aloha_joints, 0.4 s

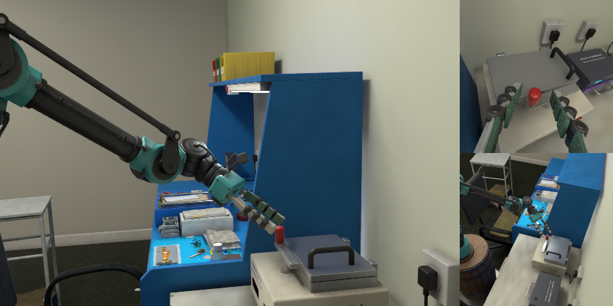R joints -49 15 124 -54 71 76, 766 308 206, 79 -25 -56, -30 -95 0, 48. Camera 795 -655 517, -13 98 -15, 99 12 -3
[-0.859, 0.258, 2.161, -0.935, 1.234, 1.334, 0.42]

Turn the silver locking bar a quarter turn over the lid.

[-0.841, 0.300, 2.199, -0.926, 1.236, 1.332, 0.07]
